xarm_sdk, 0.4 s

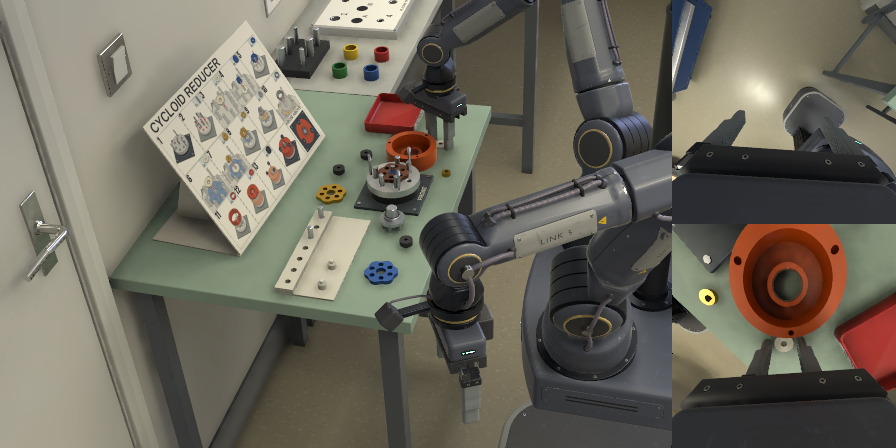R 419 -375 13, 0 0 -100, 86 -51 0, 36. L 202 460 200, 0 0 -100, 47 -88 0, 110. Base. Camera -10 1367 1186, 29 -74 -61, -95 -30 -9
right.set_servo_cartesian([419.2, -375.4, 13.1, -180.0, 0.0, 59.3])
right.set_gripper_position(276)
left.set_servo_cartesian([202.2, 460.2, 200.2, 179.8, 0.0, 28.3])
left.set_gripper_position(850)
base.move(0.0, 0.0, 0.0)

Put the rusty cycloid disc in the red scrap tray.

right.set_servo_cartesian([419.2, -375.4, 67.7, -180.0, 0.1, 59.3])
right.set_gripper_position(493)
left.set_servo_cartesian([202.0, 460.4, 200.3, 179.8, 0.0, 28.3])
base.move(0.1, 0.0, 0.0)
